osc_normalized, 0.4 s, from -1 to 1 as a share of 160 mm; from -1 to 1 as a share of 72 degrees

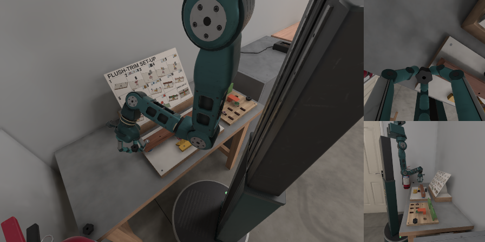R 386 30 102, 1 1 -100, -52 -86 -1, 27, tips 0 -22 152, 18 10 152, -19 11 152. Base. Camera 17 343 709, 27 -63 -72, -94 -35 -5

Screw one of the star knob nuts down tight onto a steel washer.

[-0.092, -0.344, 0.086, 0.003, -0.002, 0.128, 0.84, 0.000, 0.000, 0.000, 0.000, 0.000, 0.000, 0.000, 0.000, 0.000, 0.000, 0.000, 0.000]
